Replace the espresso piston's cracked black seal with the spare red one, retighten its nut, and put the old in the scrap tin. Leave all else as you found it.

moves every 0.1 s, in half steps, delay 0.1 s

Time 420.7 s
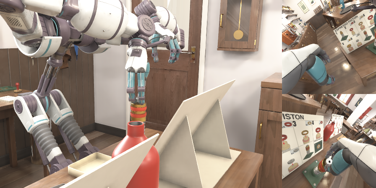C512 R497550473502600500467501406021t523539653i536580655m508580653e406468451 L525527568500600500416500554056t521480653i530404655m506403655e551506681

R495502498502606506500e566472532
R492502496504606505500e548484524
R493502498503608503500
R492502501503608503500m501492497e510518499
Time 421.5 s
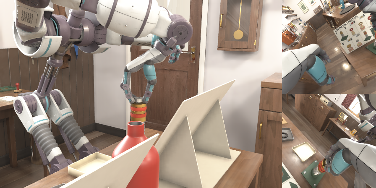C512 R497550472500600499407501536021t521537653i536579655m509579653e420465456 L525527567500600500416500554056t521480653i530404655m506403655e551506681

R495500504504606499500
R496500506504608499500t507535487
R498500507503608497500e400504475
R500500506503600497500t511534487i494482493m499489496
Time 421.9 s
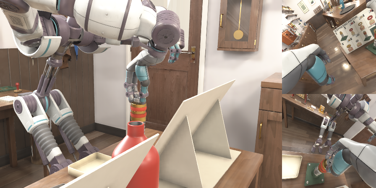C512 R496551472499600499460501592021t516538652i537577655m509581653e405469451 L525527567500600500416500554056t521480653i530404655m506403655e551506681

R502500506502590495500e400522480
R501498504502580495500t512535487
R501498504502574495500
R505498502501566496500t514535486e424510494
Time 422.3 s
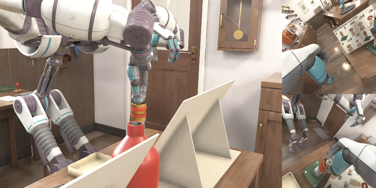C512 R495551472498600500526501597021t515538652i536578655m508582653e386471447 L524527567500600500416500554056t521480653i530404655m506403655e551506681

R503498503499560496500e432526494
R503498501499554496500
R504498501501546496500t514535487i495480492e451506500
R504498501499532496500
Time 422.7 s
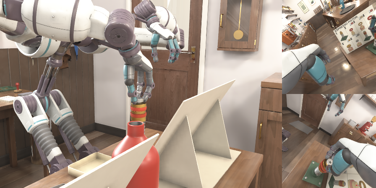C512 R495551473498600500564501577022t516538652i535579655m509582653e373474446 L525527567500600500416500554056t521480653i530404655m506403655e551506681

R506498500e483506500
Rt516535487i495479492e491508499
R508498497499504496500
hold
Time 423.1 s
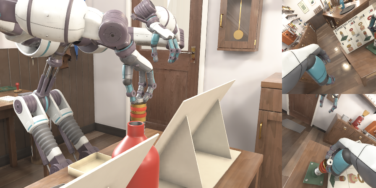C512 R495551473499600501573500568022t516538652i536579655m508582653e370476446 L525527567500600500416500554056t521480653i530404655m506403655e551506681

R506498498t515532488i495481493m500489497
Rt507515496i497491497m500495498
Rt499500500i499500500m500499500
Rt499499500i499501500m500501500
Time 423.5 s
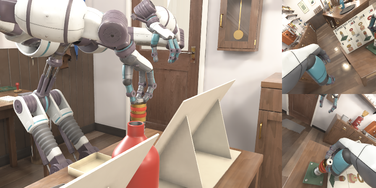C512 R495551473499600501574500568022t517537653i537579655m508582653e369476446 L525527567500600500416500554056t521480653i530404655m506403655e551506681

Ri500501500
R502494499t500500499i500502500m500502500
R500488500t500500499i500503500m500503500
R501480502t501495500i500506500m500506500
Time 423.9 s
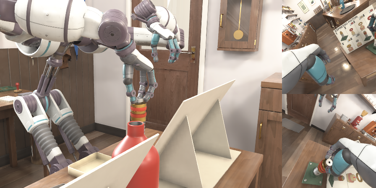C512 R496550472500600500574500567027t517535653i536580655m508584654e369476446 L525527567500600500416500554056t521480653i530404655m506403655e551506681

R501474502t503490500i499509499m500509500
R500460500t504488501i499510500m500512501
R497444497500498500500t503489501i498511500m500512501
R481436488500484500500t502490500i499510500m500512500e489486504
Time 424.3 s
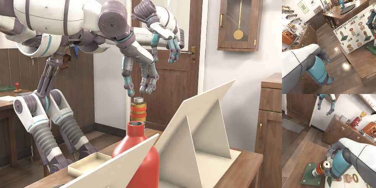C512 R496543473500600500574500567048t520524653i535591655m509595654e368474446 L525527567500600500416500554056t521480653i530404655m506403655e551506681

R460438476500466500500t501493500i499508500e484490503
R449450469500460500500i500504500m501503500
R450464466501460502500m501499500
R459476472501466502500
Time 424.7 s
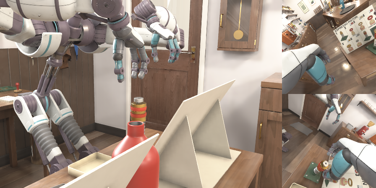C512 R487530468502600500557499582065t521516653i534600655m509604654e364472447 L525527567500600500416500554056t521480653i530404655m506403655e551506681

R469484479499474503500m500497500
R483490489499484503500
R494496496m500498500
hold
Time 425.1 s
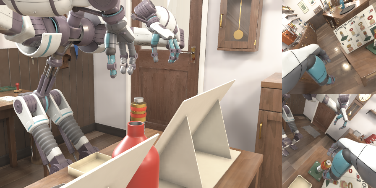C512 R482527464501600500543500590064t521516653i534600655m509601654e363473447 L525527567500600500416500554056t521480653i530404655m506403655e551506681

hold
hold
hold
hold
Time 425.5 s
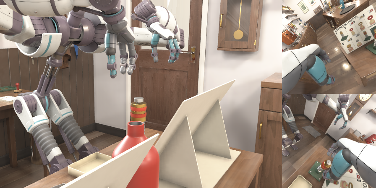C512 R482527464501600500543500590064t521516653i534600655m509601654e364473447 L525527567500600500416500554056t521480653i530404655m506403655e551506681

hold
hold
hold
hold
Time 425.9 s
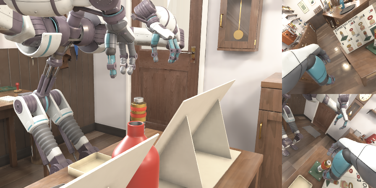C512 R482527464501600500543500590064t521516653i534600655m509601654e364473447 L525527567500600500416500554056t521480653i530404655m506403655e551506681

hold
hold
hold
hold
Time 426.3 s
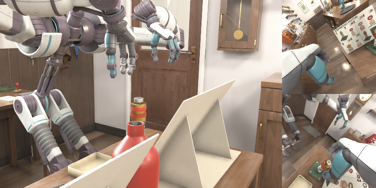C512 R482527464500600500543500590064t521516653i534600655m509601654e364473447 L525527567500600500416500554056t521480653i530404655m506403655e551506681

done
